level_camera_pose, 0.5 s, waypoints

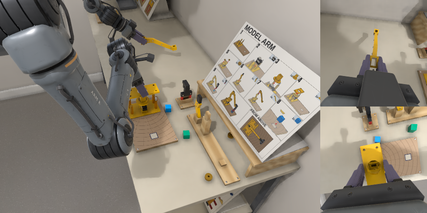R -69 662 753, 33 94 10, 31 0 -95, 55. L -81 646 1106, 73 67 13, 18 0 -98, 22. Base. Camera 793, 0 71 70, 100 -1 0
R483665438533594510531500405055 L480661526573567513518500402022 B500500500

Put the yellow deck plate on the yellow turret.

R482668439533594511531500405045 L480661526573567513518500402000
